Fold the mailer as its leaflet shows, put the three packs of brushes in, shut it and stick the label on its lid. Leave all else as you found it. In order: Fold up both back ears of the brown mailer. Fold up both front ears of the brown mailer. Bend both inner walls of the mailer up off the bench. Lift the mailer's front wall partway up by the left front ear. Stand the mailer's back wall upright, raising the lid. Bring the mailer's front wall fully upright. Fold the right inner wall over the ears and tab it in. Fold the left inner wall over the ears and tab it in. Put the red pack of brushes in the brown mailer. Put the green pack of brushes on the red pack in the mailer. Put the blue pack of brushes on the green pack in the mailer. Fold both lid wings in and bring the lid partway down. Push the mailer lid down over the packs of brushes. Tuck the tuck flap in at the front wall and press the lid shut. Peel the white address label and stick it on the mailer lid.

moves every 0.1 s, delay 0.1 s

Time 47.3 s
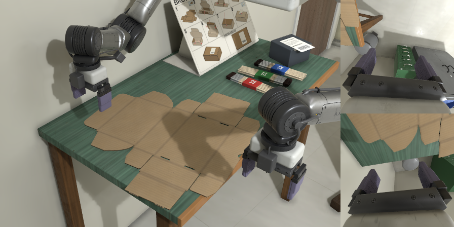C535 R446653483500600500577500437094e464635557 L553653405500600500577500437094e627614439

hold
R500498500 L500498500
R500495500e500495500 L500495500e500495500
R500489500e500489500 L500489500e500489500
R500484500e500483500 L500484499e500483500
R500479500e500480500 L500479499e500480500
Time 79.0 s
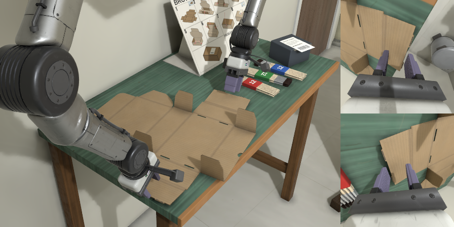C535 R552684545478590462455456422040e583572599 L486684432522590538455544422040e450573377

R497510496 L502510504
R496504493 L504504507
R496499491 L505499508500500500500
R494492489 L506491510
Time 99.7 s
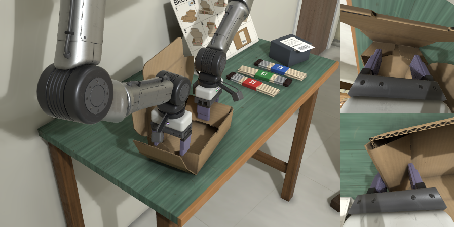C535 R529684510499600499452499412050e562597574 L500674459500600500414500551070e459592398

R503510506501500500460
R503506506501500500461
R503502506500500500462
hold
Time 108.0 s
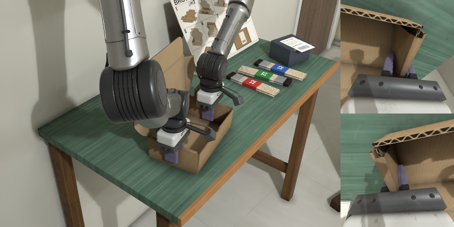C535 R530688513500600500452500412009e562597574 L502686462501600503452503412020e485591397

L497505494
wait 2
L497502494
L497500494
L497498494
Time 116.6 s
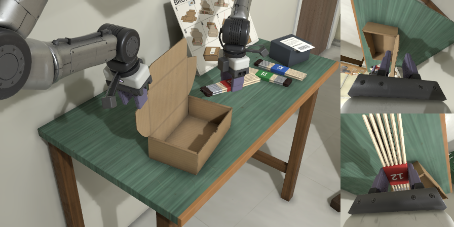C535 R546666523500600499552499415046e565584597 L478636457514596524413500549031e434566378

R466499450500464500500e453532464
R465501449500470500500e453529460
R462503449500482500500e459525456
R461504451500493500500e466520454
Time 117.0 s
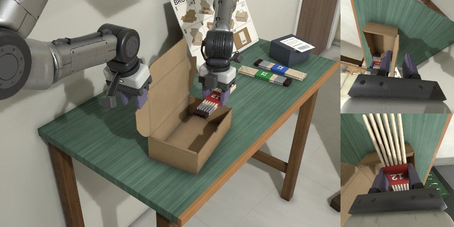C535 R532666502500600500586499449046e546598582 L478636457514596524413500549031e434566378

R467504460
R476503471
R487502484
R494501492
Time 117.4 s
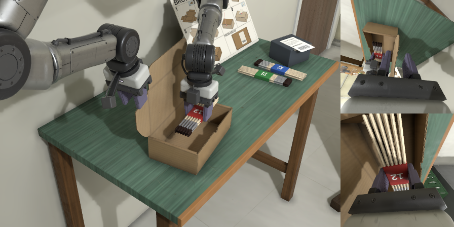C535 R519668486501600500587499451046e534604566 L478636457514596524413500549031e434566378

hold
hold
hold
R499519501500499500500
R499537502
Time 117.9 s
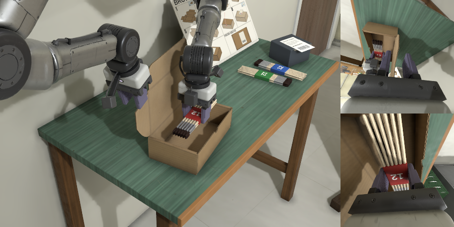C535 R518668485501600500587499451046e534604564 L478636457514596524413500549031e434566378

R499544502
R500541502e496502487
R500532501e495501488
R499521501500500500514
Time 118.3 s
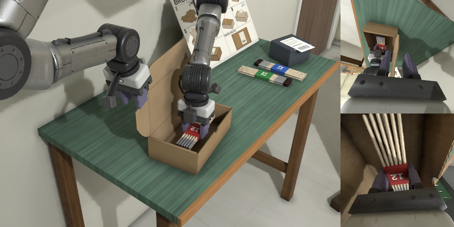C535 R518685486501600500588499452046e533605559 L478636457514596524413500549031e434566378

R500510500
hold
hold
hold
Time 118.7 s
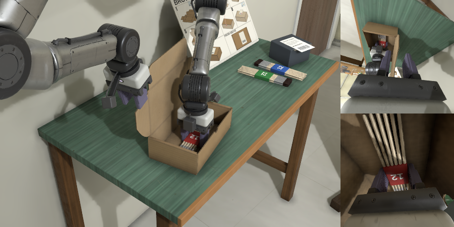C535 R518691486501600500588499452053e532605557 L478636457514596524413500549031e434566378

hold
hold
hold
R501481500
R501460500500500500506
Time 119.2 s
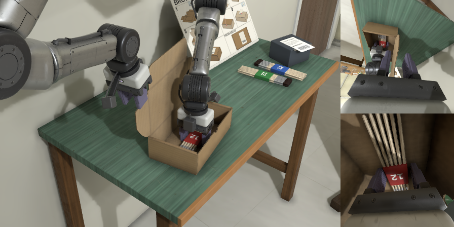C535 R518690486501600500588499452060e532605557 L478636457514596524413500549031e434566378

R503448503500502500500e505497522
R507449508500504500500e509496524
R519465523500512500500e523492531
R531484540500520500500e537487538
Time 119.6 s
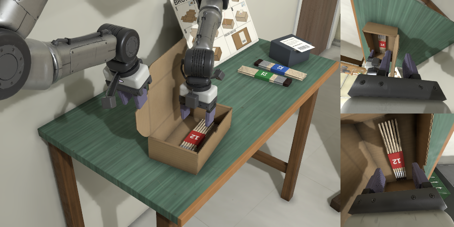C535 R519672487501600499586499450066e535604565 L478636457514596524413500549031e434566378

R538497551500525500500e546481543
R538501553500526500500e547475543
R539501553500526500500e546470541
R539501554500526500500e543467539
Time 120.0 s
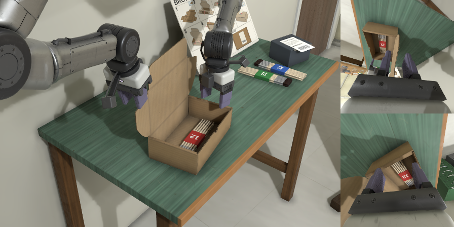C535 R535668509500600499562499421066e552597582 L478636457514596524413500549031e434566378

R539501554501526500500e540464535
R539502553500526500500e537462532
R539502552500526500500e533460529
R539502553500526500500e529460526
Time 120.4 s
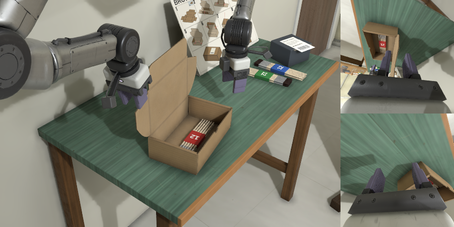C535 R552669531500600499528499404066e569582597 L478636457514596524413500549031e434566378

R539501553500526500500e526460523
R539501554500527500500e522461520
R538501553500527500500e518463517
R538501553500526500500e515466514
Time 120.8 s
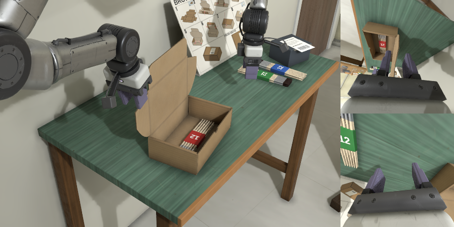C535 R569669554500600499489499401066e581565607 L478636457514596524413500549031e434566378

R538501552501525500500
R536501549501525500500
R529501540500521500500
R521501530500515500500
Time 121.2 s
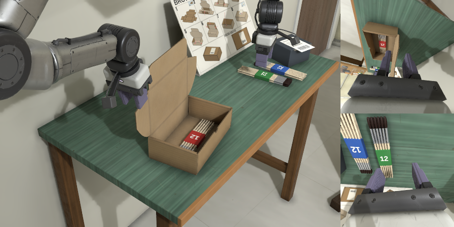C535 R583670572500600500458499409066e587552612 L478636457514596524413500549031e434566378

R512501517500508500500
R506500507500504500500
hold
R500500501
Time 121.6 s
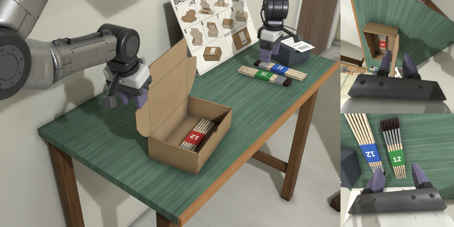C535 R589670581499600499445499417066e588548612 L478636457514596524413500549031e434566378

hold
hold
R498518502
R496535504
R495543502
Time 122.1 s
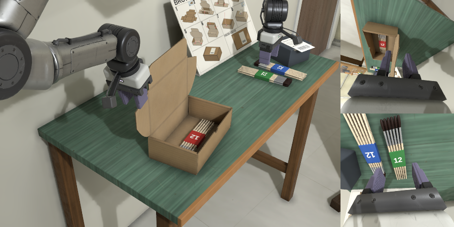C535 R589675582499600499445499417066e588550612 L478636457514596524413500549031e434566378

R499539501e492533482
R501532501
R500522501500500500477
R500511500
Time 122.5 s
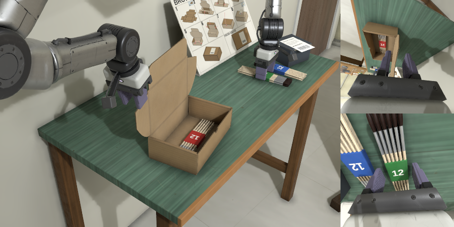C535 R588690582499600499445499417066e586563604 L478636457514596524413500549031e434566378

hold
hold
hold
hold
